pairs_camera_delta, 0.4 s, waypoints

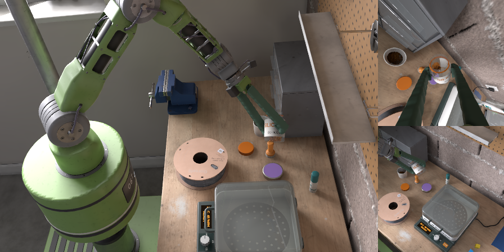R 298 7 1519, 63 73 27, 46 -7 -89, 71. Camera 1290, -12 -69 -72

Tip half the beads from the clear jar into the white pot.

position x=+33 y=+8 z=-5 rotation rx=+13.9 ry=+9.5 rz=-0.8 grip=-3
